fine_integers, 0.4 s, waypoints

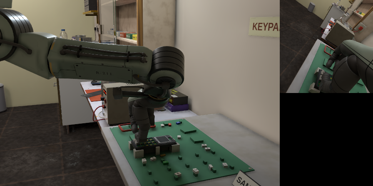R 441 85 38, -6 11 -99, -14 98 12, 7, tips 22 38 128, 24 75 131, 8 53 88, -13 49 79. Base. Camera 397 -592 342, 7 96 -26, 100 -8 -1
44078,8454,3771,2248,-30736,-1774,661,2196,3796,12840,2361,7481,13064,833,5252,8807,-1320,4868,7880,0,0,0

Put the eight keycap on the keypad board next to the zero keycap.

45359,8353,3766,603,-30955,-1672,808,2196,3696,12840,2361,7581,13064,833,5255,8903,-1319,4871,7942,0,0,0
